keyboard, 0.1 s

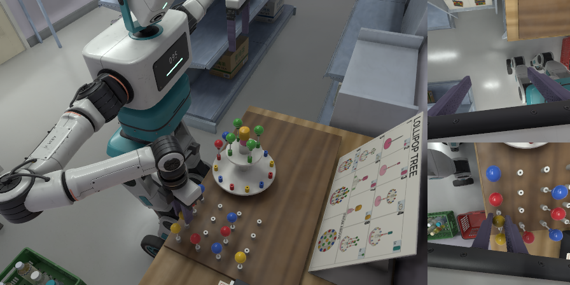R -125 739 427, 0 100 1, 75 0 -66, 26. L 60 565 1052, 0 100 0, -40 0 -92, 128. Base. Camera 823, -4 73 68, 100 6 0

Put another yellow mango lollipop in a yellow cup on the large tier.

R> r10 x6
